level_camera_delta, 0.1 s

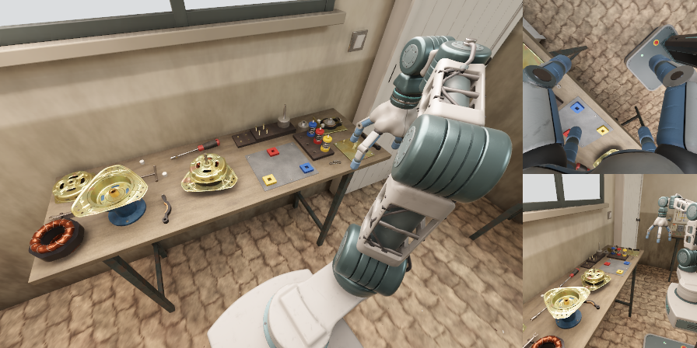R 330 423 477, 0 100 0, -87 0 -50, 148, tips 0 -83 158, 84 0 158, 0 84 158, -84 0 158. Base. Camera 1530, 0 73 68, 100 0 0

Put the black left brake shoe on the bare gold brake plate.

R473504497501498501482t500511499i490500499m500490499r510500499 B500500500
